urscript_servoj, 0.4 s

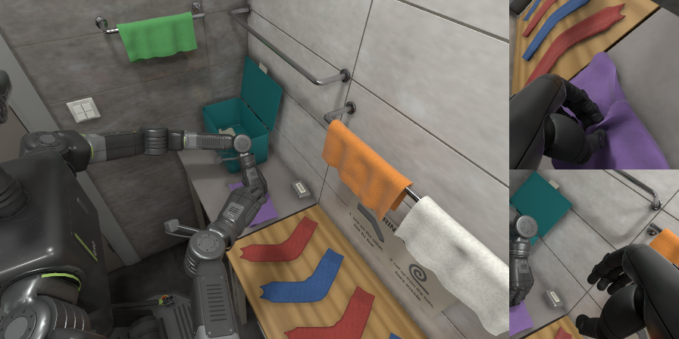R joints 102 58 -105 137 -160 40 -100, 425 -70 1145, 45 35 -82, 65 51 57, 41, tips 14 19 124, 21 75 126, 4 75 126, -13 76 122, -28 77 109. L joints 59 26 -62 53 97 -71 -77, 544 150 859, 0 0 -100, 0 100 0, 8, tips 16 -39 122, 21 -61 125, 4 -62 124, -13 -57 122, -27 -59 109. Torso joints 370. Base. Camera 250 -476 1755, 30 61 -73, 90 -44 0
servoj([1.7875, 1.0167, -1.8306, 2.3942, -2.7883, 0.7041, -1.7424]) # right
rq_move(147) # right
set_thumb([0.014, 0.019, 0.124]) # right
set_index([0.021, 0.075, 0.126]) # right
set_middle([0.004, 0.075, 0.126]) # right
set_ring([-0.013, 0.076, 0.122]) # right
set_little([-0.028, 0.077, 0.109]) # right
servoj([1.0271, 0.4523, -1.0841, 0.9212, 1.6847, -1.2417, -1.3425]) # left
rq_move(235) # left
set_thumb([0.016, -0.039, 0.122]) # left
set_index([0.021, -0.061, 0.125]) # left
set_middle([0.004, -0.062, 0.124]) # left
set_ring([-0.013, -0.057, 0.122]) # left
set_little([-0.027, -0.059, 0.109]) # left
set_torso([0.370])
set_base([0.000, 0.000, 0.0000])

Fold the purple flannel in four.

servoj([1.7880, 1.0172, -1.8304, 2.3955, -2.7880, 0.7050, -1.7423]) # right
rq_move(146) # right
set_thumb([0.015, 0.019, 0.124]) # right
set_index([0.021, 0.075, 0.125]) # right
set_middle([0.004, 0.075, 0.125]) # right
set_little([-0.028, 0.078, 0.109]) # right
servoj([1.0346, 0.4641, -1.0830, 0.9482, 1.6794, -1.2516, -1.3185]) # left
rq_move(255) # left
set_thumb([0.017, -0.052, 0.117]) # left
set_index([0.021, -0.050, 0.122]) # left
set_middle([0.004, -0.057, 0.123]) # left
set_ring([-0.013, -0.056, 0.121]) # left
set_little([-0.027, -0.058, 0.109]) # left
set_base([0.000, 0.000, -0.0001])
